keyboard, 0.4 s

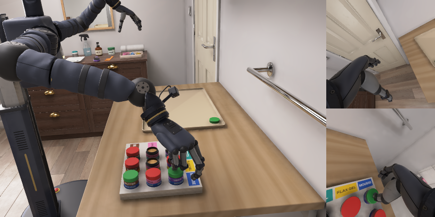R 32 397 550, 6 100 -5, 74 -8 -67, 50, tips 14 14 124, 24 79 126, 7 79 125, -10 40 66, -21 40 59. L -197 148 1549, 0 100 0, -95 0 -32, 96, tips 15 12 123, 21 -106 124, 4 -106 125, -13 -107 122, -28 -104 102. Base. Camera 467, -2 38 92, 100 6 0

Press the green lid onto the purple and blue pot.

R> f16 x1 L> a4 f1 w4
